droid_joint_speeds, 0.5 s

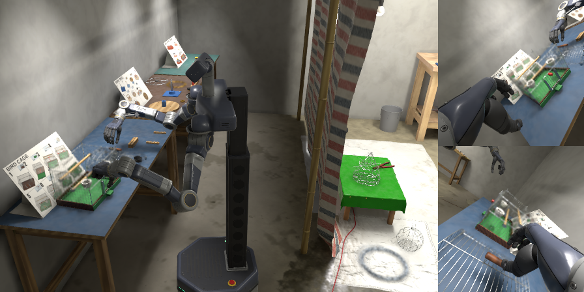R joints 47 60 -42 53 94 -90 -76, 583 -284 152, 14 35 -93, 34 86 37, 34, tips 15 22 125, 21 71 125, 4 71 125, -13 72 122, -28 74 109. L joints 67 56 -43 90 89 -81 -38, 521 319 261, 31 -28 -91, -67 61 -42, 57, tips 14 -11 124, 24 -83 125, 7 -82 125, -10 -41 66, -21 -39 60. Torso joints 588. Base. Camera 118 1823 1185, -7 -89 -46, -100 8 -1

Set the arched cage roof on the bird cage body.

[-0.03, -0.08, 0.00, -0.13, -0.04, 0.04, -0.17, 0.65, 0.000, 0.000, 0.000, 0.000, 0.000, 0.000, 0.000, 0.000, 0.000, 0.000, 0.000, 0.000, 0.000, 0.000, 0.000, 0.00, 0.00, 0.00, 0.00, 0.00, 0.00, 0.00, 0.41, 0.000, 0.000, 0.000, 0.000, 0.000, 0.000, 0.000, 0.000, 0.000, 0.000, 0.000, 0.000, 0.000, 0.000, 0.000, 0.000, 0.000, 0.000, 0.000]
